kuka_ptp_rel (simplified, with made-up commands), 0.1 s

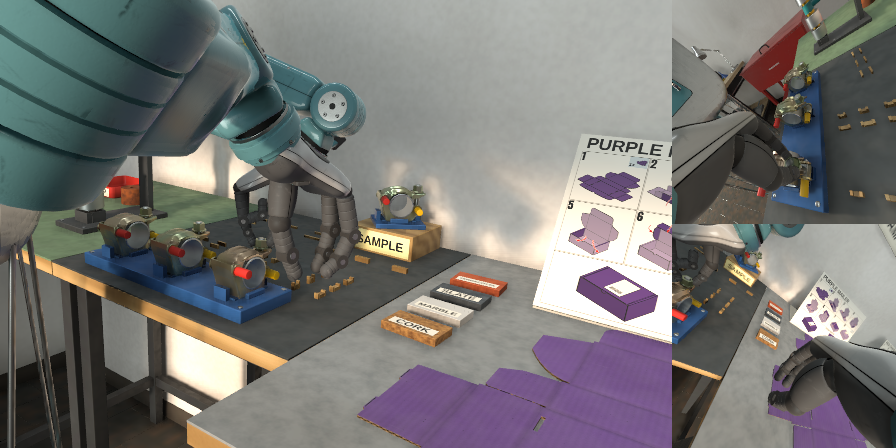R joints 40 53 -66 130 21 -74 63, 396 -179 147, 1 0 -100, 98 18 1, 16, tips 15 31 124, 21 62 125, 4 63 125. L joints 71 -2 -94 41 90 -107 -159, 433 94 95, -1 0 -100, 91 -42 -1, 5, tips 15 -32 124, 16 -59 126, 7 -45 63. Torso joints 400. Base. Camera 181 -684 335, 42 87 -25, 90 -42 6

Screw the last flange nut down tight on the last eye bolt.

R: GRIP(16.6)
L: PTP_REL {A1 0.03, A2 0.39, A3 -0.04, A4 1.02, A5 -0.29, A6 0.10, A7 -0.28}
L: GRIP(0.0)
